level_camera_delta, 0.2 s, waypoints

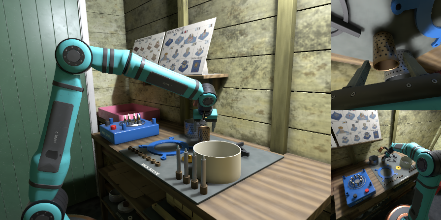R 188 306 1061, 5 85 53, -100 0 9, 78. Camera 391, -1 18 98, 100 4 0

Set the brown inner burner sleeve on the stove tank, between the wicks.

R500500500500500500478
